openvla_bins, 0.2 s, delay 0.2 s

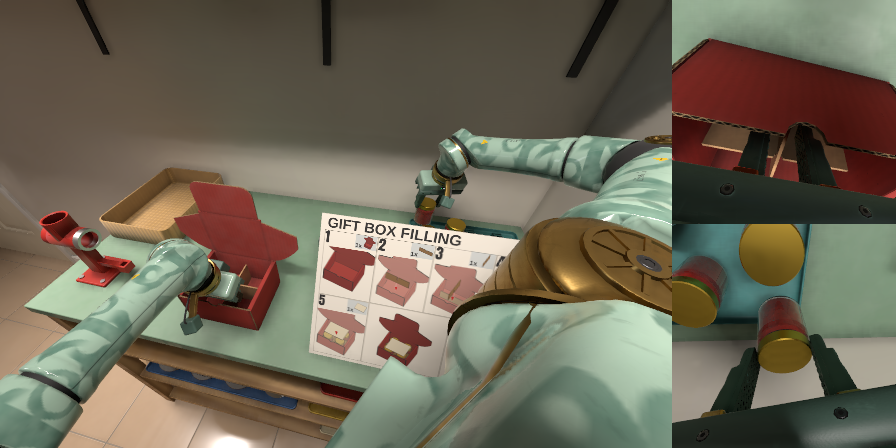R 263 -61 759, -2 46 89, -100 3 -4, 49. L -242 165 614, 7 48 88, -98 -14 16, 24. Base. Head -48 42. Camera 581, 0 -74 -67

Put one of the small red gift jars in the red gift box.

99 119 107 127 121 134 92 128 106 106 128 128 128 56 128 128 128 128 128
